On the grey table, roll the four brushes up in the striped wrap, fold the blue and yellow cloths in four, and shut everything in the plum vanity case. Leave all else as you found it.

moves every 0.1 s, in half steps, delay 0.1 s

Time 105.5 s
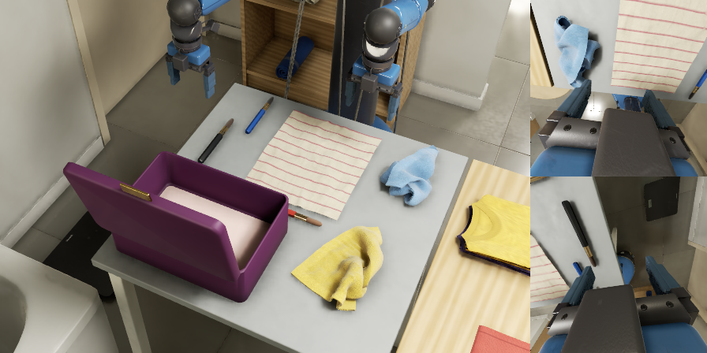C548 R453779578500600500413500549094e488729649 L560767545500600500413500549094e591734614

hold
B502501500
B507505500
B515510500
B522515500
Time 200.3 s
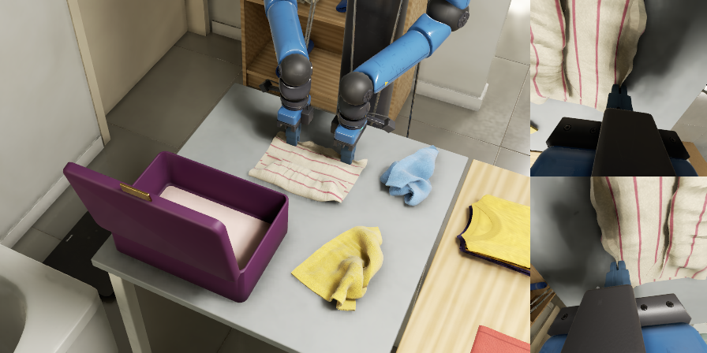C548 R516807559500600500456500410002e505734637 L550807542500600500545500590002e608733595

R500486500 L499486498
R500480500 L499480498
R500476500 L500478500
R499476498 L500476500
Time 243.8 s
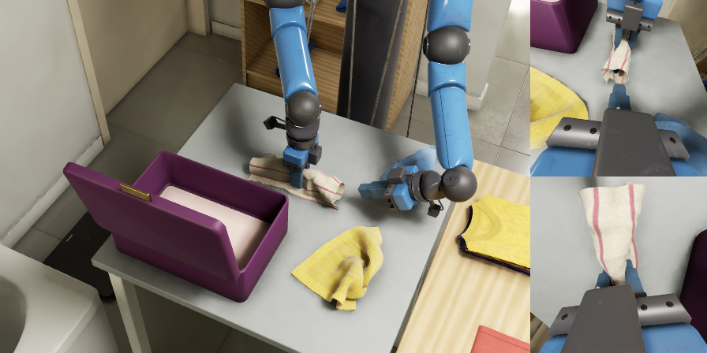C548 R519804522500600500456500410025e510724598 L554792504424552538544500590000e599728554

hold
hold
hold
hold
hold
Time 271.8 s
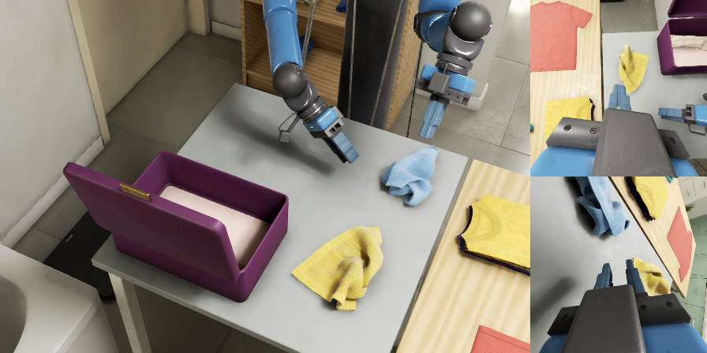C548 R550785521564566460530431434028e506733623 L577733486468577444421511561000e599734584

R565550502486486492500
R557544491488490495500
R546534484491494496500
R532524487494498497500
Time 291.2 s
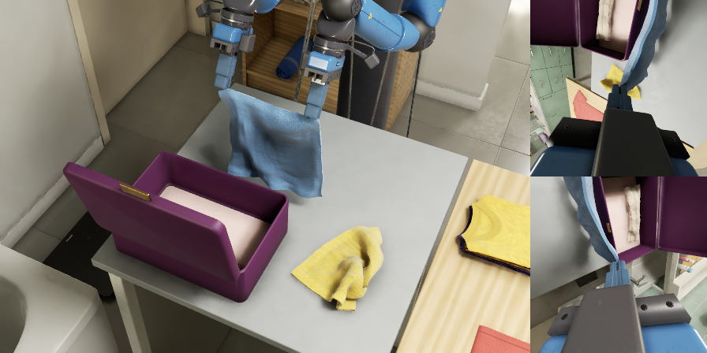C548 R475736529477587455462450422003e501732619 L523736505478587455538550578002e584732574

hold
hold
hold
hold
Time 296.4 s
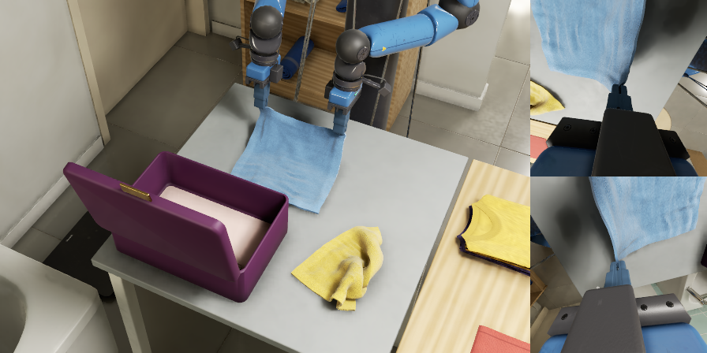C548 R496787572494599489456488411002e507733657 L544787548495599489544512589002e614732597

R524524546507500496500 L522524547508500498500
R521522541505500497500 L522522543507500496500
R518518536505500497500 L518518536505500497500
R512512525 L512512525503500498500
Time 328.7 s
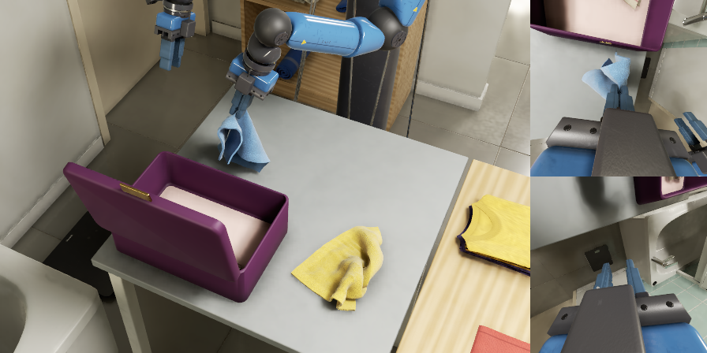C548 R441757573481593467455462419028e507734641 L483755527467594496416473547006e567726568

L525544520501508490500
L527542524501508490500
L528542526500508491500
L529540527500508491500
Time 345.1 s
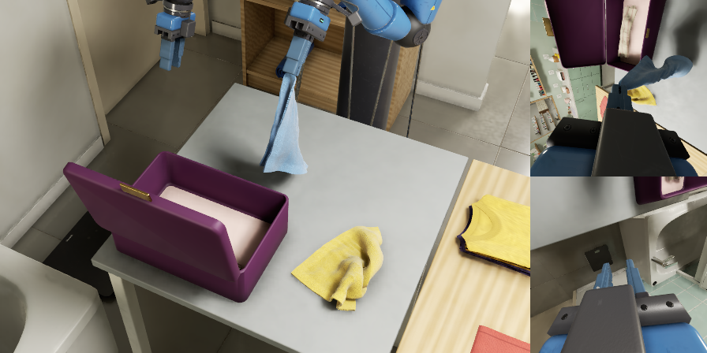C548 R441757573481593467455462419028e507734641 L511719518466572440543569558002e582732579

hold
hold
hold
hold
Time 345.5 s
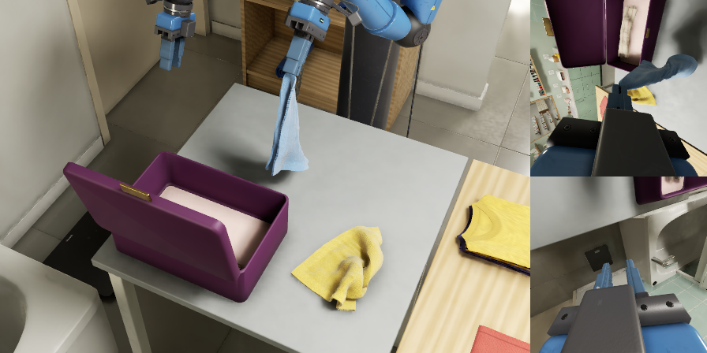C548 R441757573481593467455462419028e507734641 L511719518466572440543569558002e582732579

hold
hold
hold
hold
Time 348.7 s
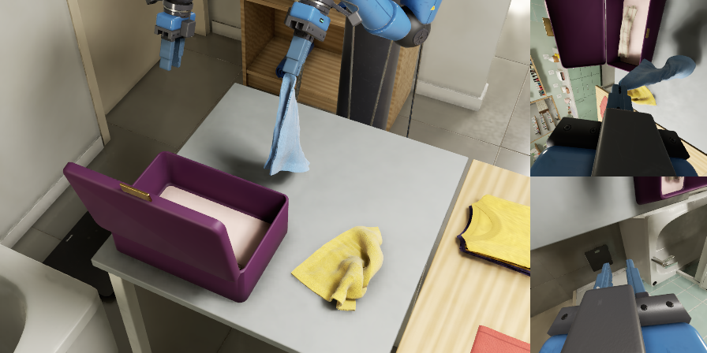C548 R441757573481593467455462419028e507734641 L511719518466572440543569558002e582732579

hold
hold
hold
hold
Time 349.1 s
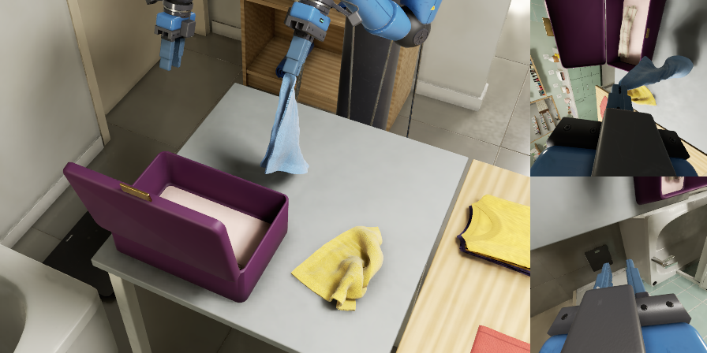C548 R441757573481593467455462419028e507734641 L511719518466572440543569558002e582732579

hold
hold
hold
L494500501502496503500
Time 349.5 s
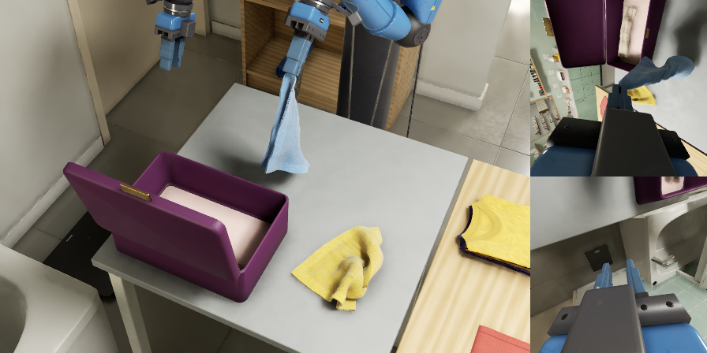C548 R441757573481593467455462419028e507734641 L511719518466572440543569558002e582732579

L488500502503492505500
L478498505507488508500
L470498508511484512500
L465500508512480514500
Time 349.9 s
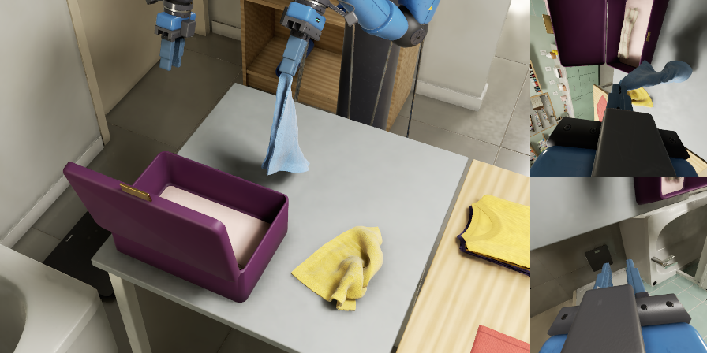C548 R441757573481593467455462419028e507734641 L509719519467573440537569563002e580732578

L465500508512478514500
L465498508512478514500
L464498509513478516500
L465500508513478516500
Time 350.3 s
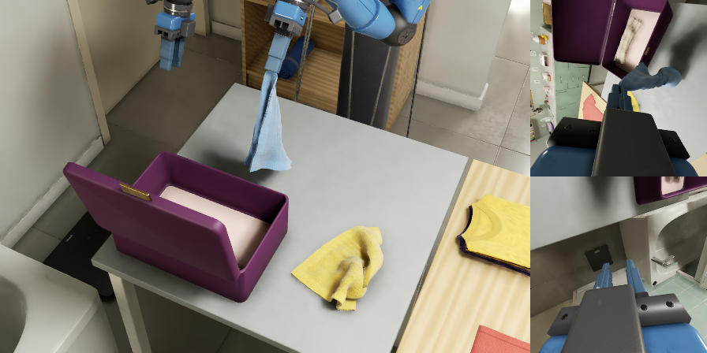C548 R441757573481593467455462419028e507734641 L501719520469575442519565573002e573730576

L465500508512478514500
L465498508512478514500
L466500510512478514500
L466500510512480514500
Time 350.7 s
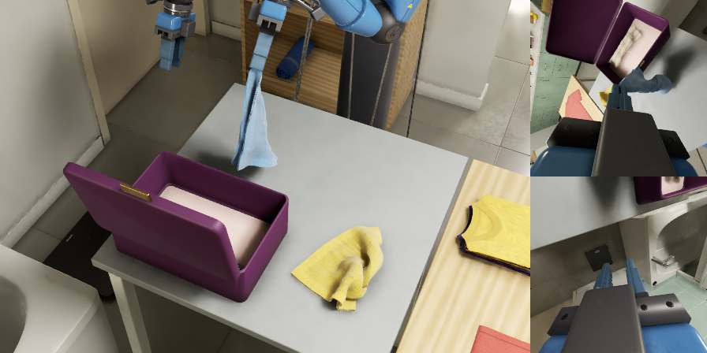C548 R441757573481593467455462419028e507734641 L492719522471577444496558582002e564727575

L468500509513480516500
L470504508515478515500
L471506509514478513500
L474508510513478511500
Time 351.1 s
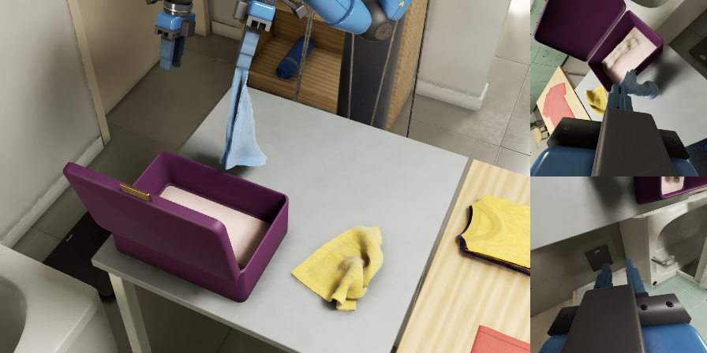C548 R441757573481593467455462419028e507734641 L485719524471580447476547585002e559724574

L478510510513478511500
L483514510516478512500
L488518511518478511500
L498526513517478506500
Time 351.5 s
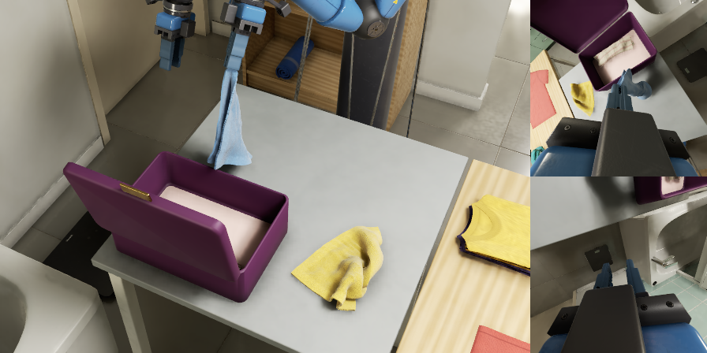C548 R441758573481593467455462419028e507734641 L481722526473583451461537584002e557723574

L509536516518478504500
L520542516518480504500
L529546516517484502500
L537546516515488498500
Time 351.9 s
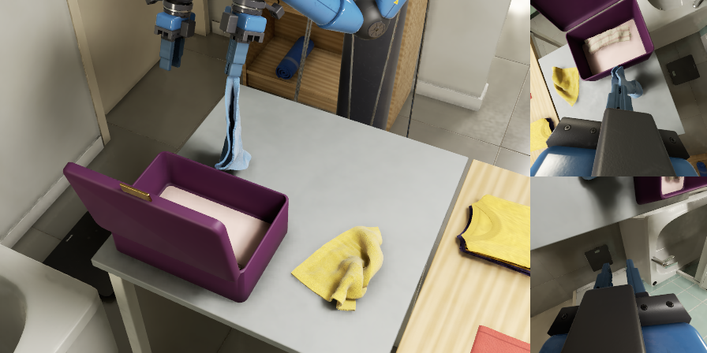C548 R441758573481593467455462419028e507734641 L482729529477588458446524580002e558724574

L539544517514492497500
L540542514512494498500
L540540514510494497500
L540540514510494497500
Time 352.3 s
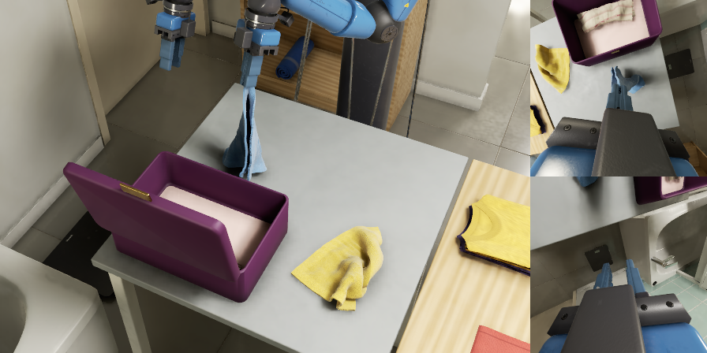C548 R441757573481593467455462419028e507734641 L491739533481592466440516578002e566727575

L542538513510496497500
L543540515510496497500
L543540515509496495500
L542538513509498495500
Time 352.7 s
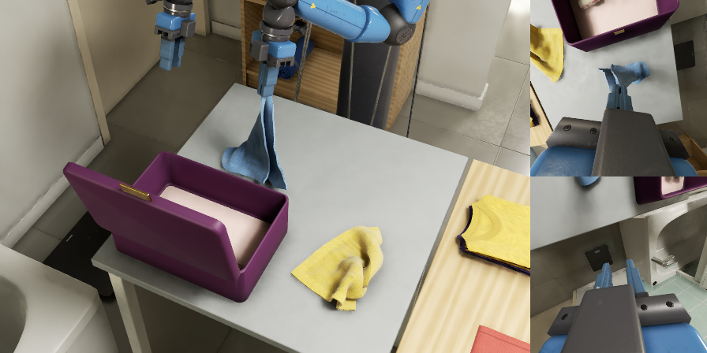C548 R441757573481593467455462419028e507734641 L500748536485595472438512577002e574730577

L542538513509498495500
L543538515510498497500
L545538514510498497500
L545536514509496495500
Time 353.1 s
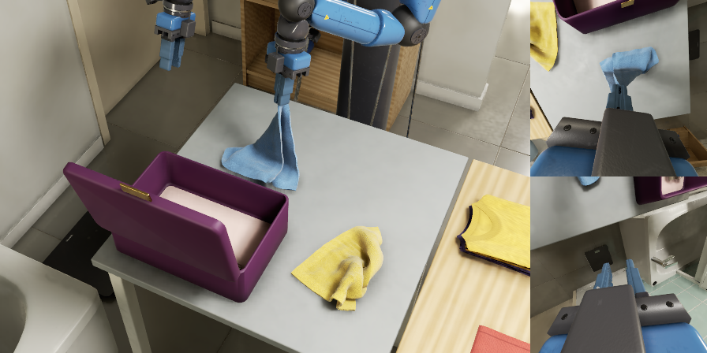C548 R441757573481593467455462419028e507734641 L509757539488597479437509577002e583733580

L545536514507496496500
L545536514507496496500
L545536514507498496500
L545534514507498496500
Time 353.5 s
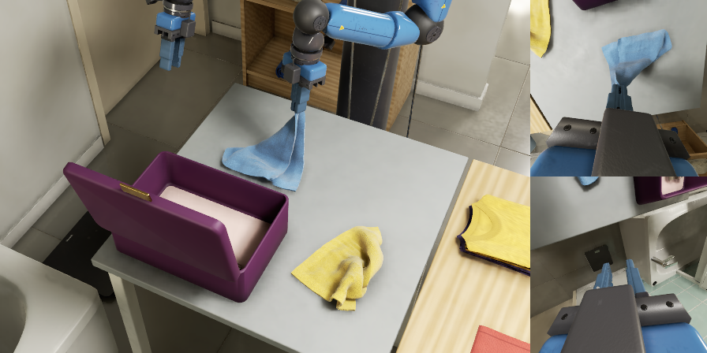C548 R441757573481593467455462419028e507734641 L519765542492598484435507576002e592734584

L545534514508496498500
L545534516508496498500
L547532515507496496500
L547530515507496496500
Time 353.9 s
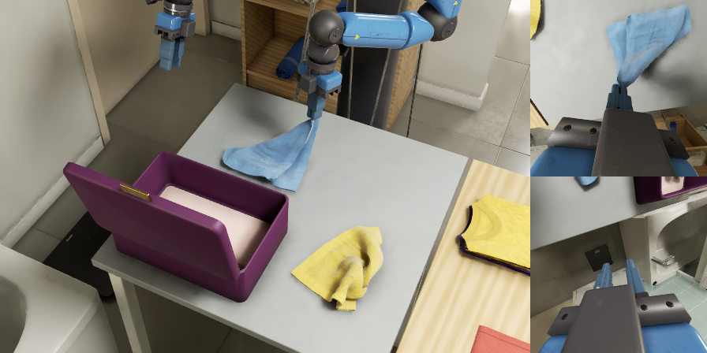C548 R441757573481593467455462419028e507734641 L529773545494599490433504575002e601734588

L547530515505496497500
L549528514505496497500
L550528516505496497500
L550530516505496497500
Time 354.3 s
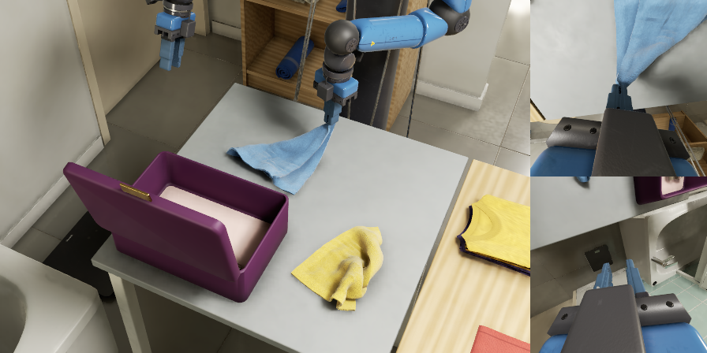C548 R441757573481593467455462419028e507734641 L540780549497600494431502573002e609733593

L547528515505496497500
L545524514505496497500
L536522512505498497500
L524516507503498498500
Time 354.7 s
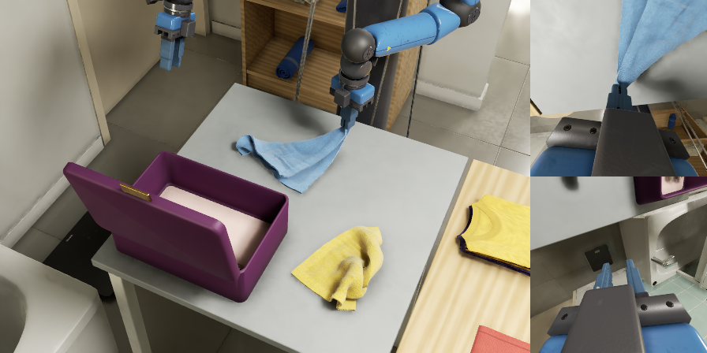C548 R441757573481593467455462419028e507734641 L550786552499600498429501571002e616732599

L516508505
L508504502
hold
hold
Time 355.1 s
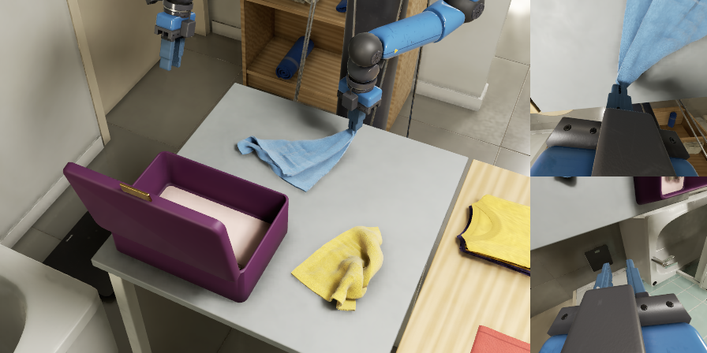C548 R441757573481593467455462419028e507734641 L554789553500600500429500570002e618731601

hold
hold
R510504494503496501500
R523510485504490500500
R543520474507484501500
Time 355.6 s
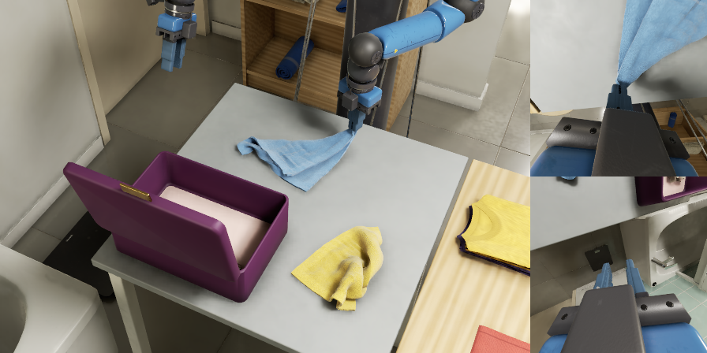C548 R443758572482593468457463418028e507734641 L554789553500600500429500570002e618731601

R559528462510476501500
R570532457512472500500
R571532456513472499500
R573532455514472501500
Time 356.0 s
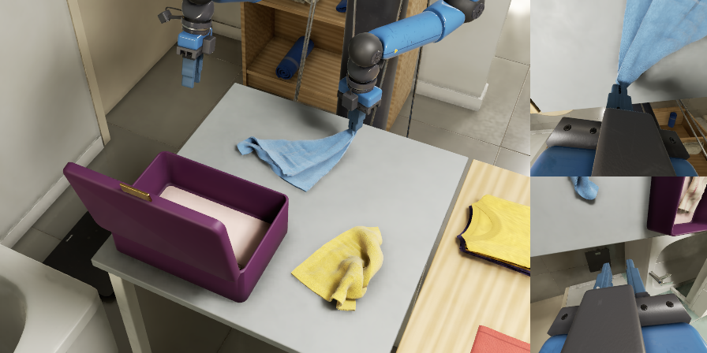C548 R456765563487595473473470409028e506734642 L554789553500600500429500570002e618731601

R573532455514470501500
R571532456513470499500
R571532456512472498500
R571532456512472500500
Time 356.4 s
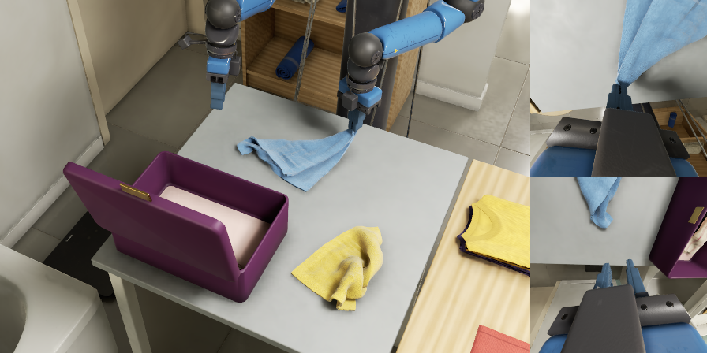C548 R472772553491598481494481402028e504734638 L554789553500600500429500570002e618731601

R572532457512472500500
R572532457511472499500
R572534457511472499500
R572534460511472499500
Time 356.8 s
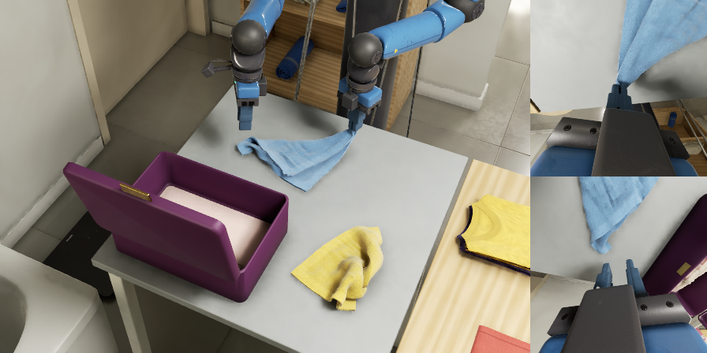C548 R488780544494599489516490402028e503734629 L554789553500600500429500570002e618731601

R572534460510472497500
R573536462509472495500
R572538464509472495500
R565544468507476496500
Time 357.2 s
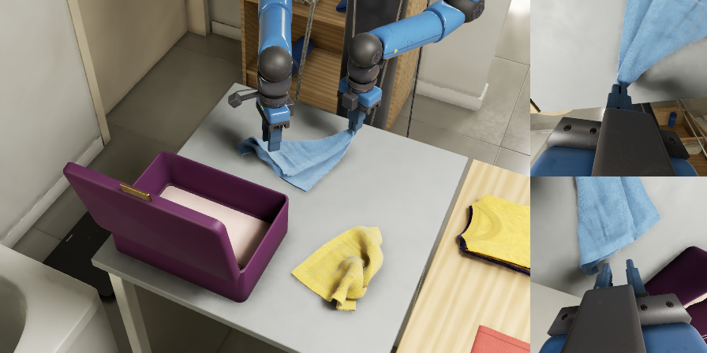C548 R504788535497600496536497407028e505732618 L554789553500600500429500570002e618731601

R554548474505480497500
R532550484503488498500
R514552492
R503544498
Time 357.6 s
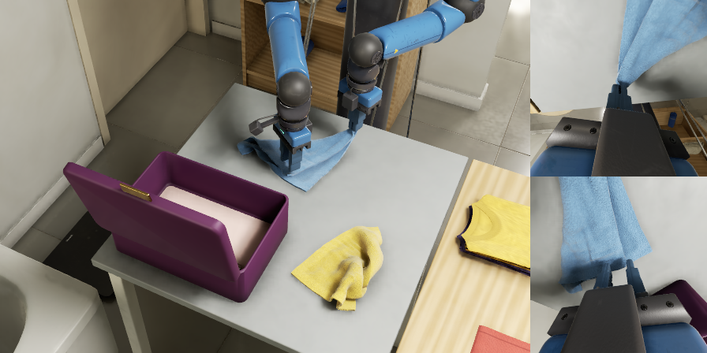C548 R514799530499600500548501412028e508729609 L554789553500600500429500570002e618731601

R498534501
R498522501
R500514500
hold
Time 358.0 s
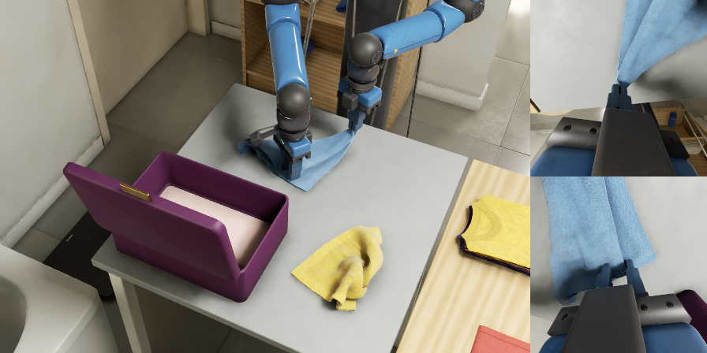C548 R514806530499600500547500412028e508728607 L554789553500600500429500570002e618731601

hold
R500504500500500500493
hold
hold
R500502500500500500493
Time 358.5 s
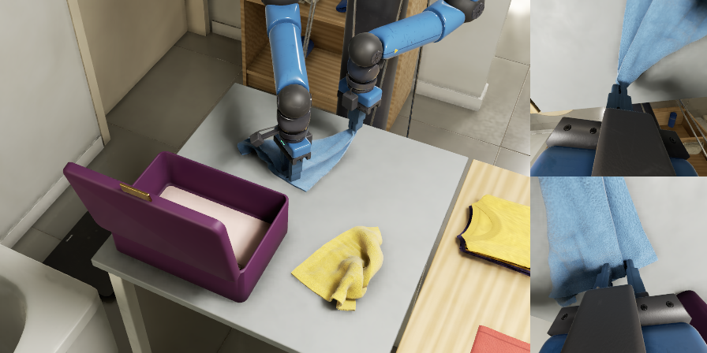C548 R514806530499600500547500412023e508728607 L554789553500600500429500570002e618731601

hold
R500504500499500498493
hold
R498502501500500500497
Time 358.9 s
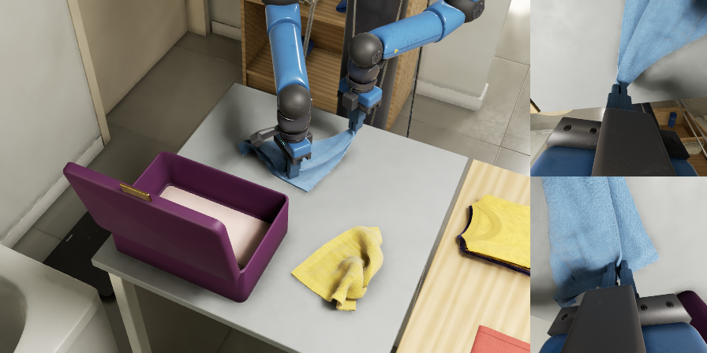C548 R514806530500600500548500412010e508728607 L554789553500600500429500570002e618731601

hold
R500504500500500500497
hold
hold
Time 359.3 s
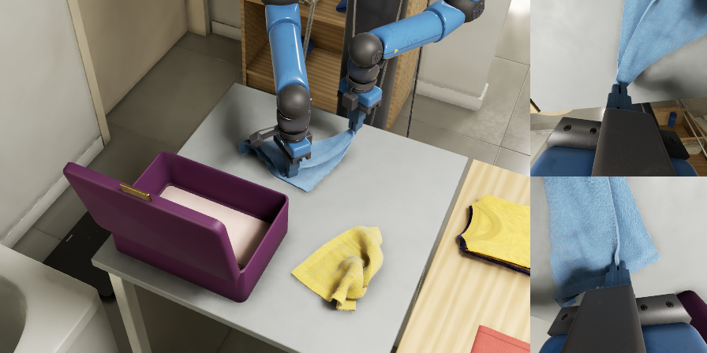C548 R514806530500600500548500412003e508728607 L554789553500600500429500570002e618731601

hold
hold
R500504500500500500504
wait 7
R498494501 L499496498
R496480500498502501500 L498490497498502501500
R490462499497506502500 L497484495497506502500
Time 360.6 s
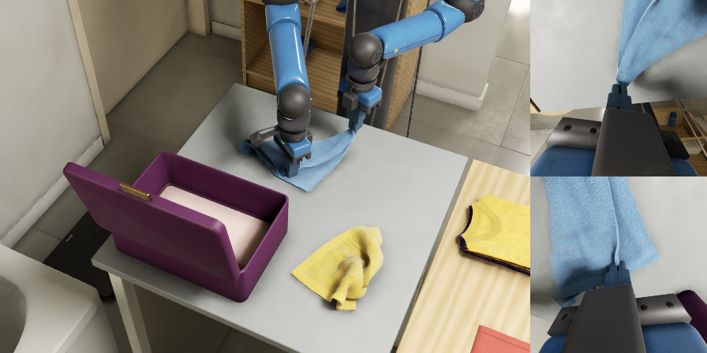C548 R514805530499600500548500412003e508728607 L554788553500600500429500570002e618731601

R486446499495508503500 L496478493495508503500
R484438500492510502500 L493472488495512503500
R480434497492514502500 L490468483492516502500
R476436498490518503500 L489464476489520501500
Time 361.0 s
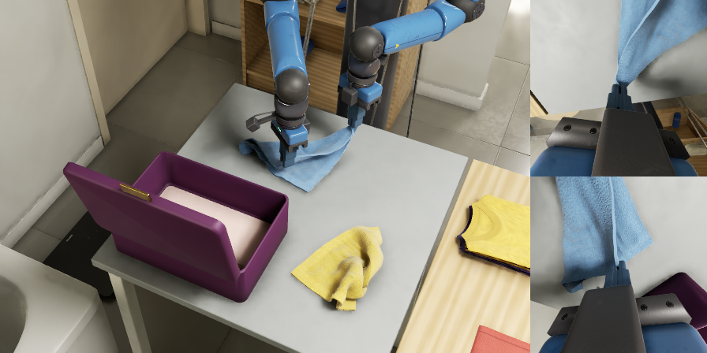C548 R511795529498600495543497410003e507730612 L553784551498600497433501575002e618731601

R472438495489522504500 L486462471488526502500
R469440494488522502500 L484462468488528502500
R468442495486522503500 L484460468487530501500
R469446497486524503500 L482460469487530501500
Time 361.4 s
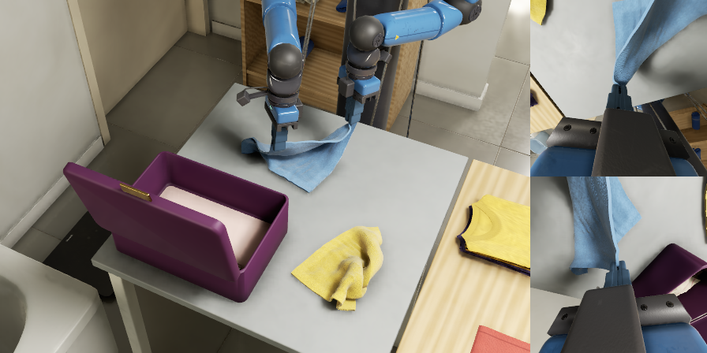C548 R505780529494599487529489405003e506731615 L550776545495599488448507585002e615732600

R469446497486524503500 L482462469485530502500
R470448496488524502500 L483462466485530502500
R471448498487524501500 L481460462486530499500
R469450497487522501500 L478458460486528499500
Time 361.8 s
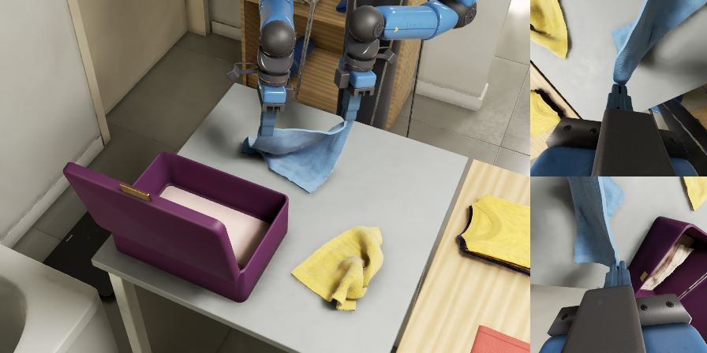C548 R499768528489597478511480403003e505731618 L546767538490597479469517594002e612733597

R469452497487522501500 L475458459485528497500
R469452499486522499500 L472458458485530497500
R469454501486522499500 L469458458485530497500
R469456501487520498500 L468458456485528494500
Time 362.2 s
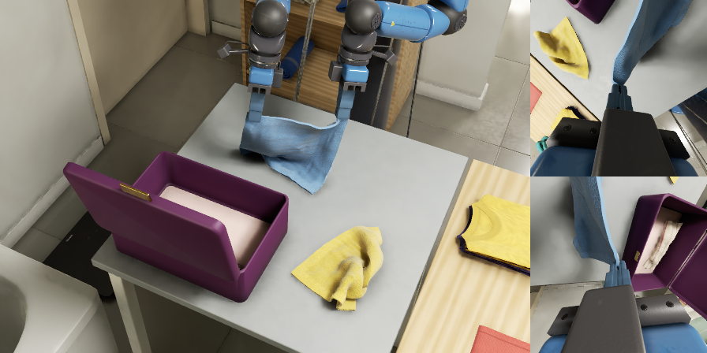C548 R492757527485594470495469405003e504732619 L541758528486595471491528596002e605734592

R470458500487520498500 L469458453484526493500
R470458500486520496500 L466458452485526494500
R471460502486518496500 L466458452484526495500
R471462502486518496500 L467458454483526494500
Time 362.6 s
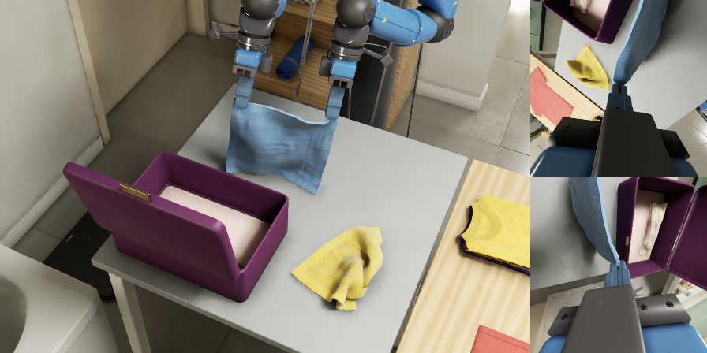C548 R485748528482591463480460411003e503732619 L534748518483592464512538592002e596734584

R473462501486518496500 L467460454484526493500
R474464503487518498500 L470462459485524494500
R478470501490514499500 L474468466488520495500
R485478502495510498500 L482478476492514498500
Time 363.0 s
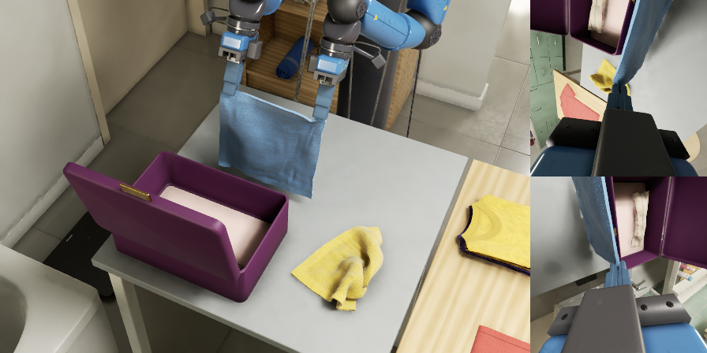C548 R478739528478587456466451420003e502732619 L526739507480588457533548581002e586733576

R491486500496506497500 L488486484495508498500
R497494499497504499500 L496492493497504499500
hold
hold
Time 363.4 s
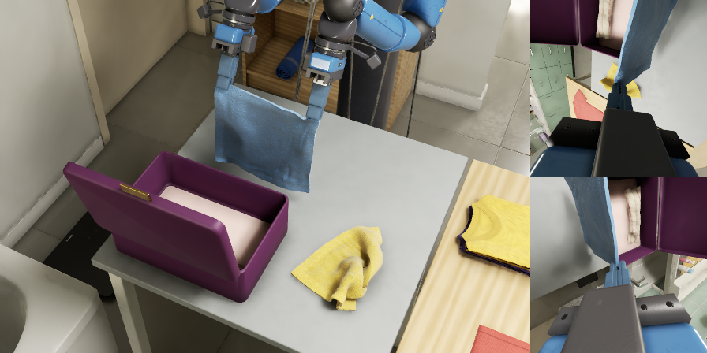C548 R477736528478587455462450422003e501732619 L524736504478587455538550578002e585732574

hold
hold
hold
hold
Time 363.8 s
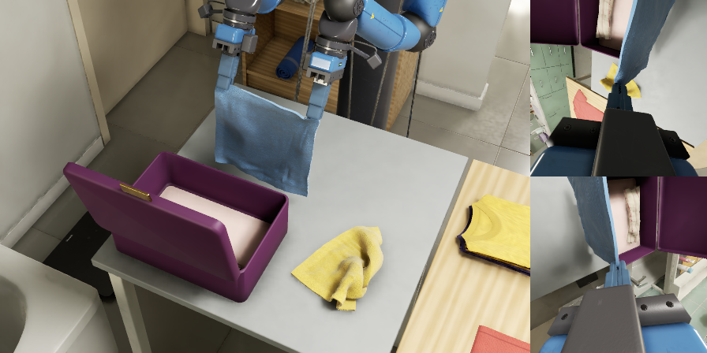C548 R477736528477586455462450422003e501732619 L524736504478587455538550578002e585732574

hold
hold
hold
hold
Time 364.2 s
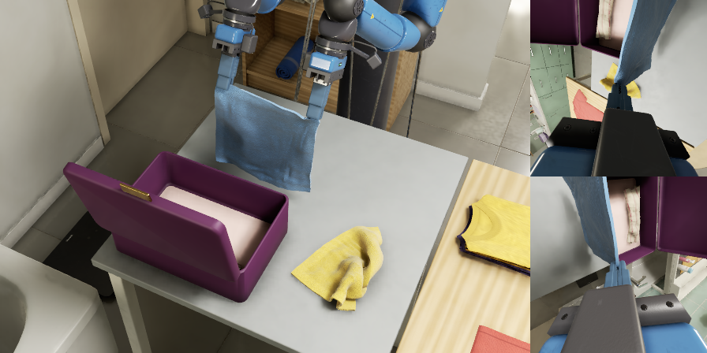C548 R477736528477587455462450422003e501732619 L524736504478587455538550578002e585732574

hold
hold
hold
hold
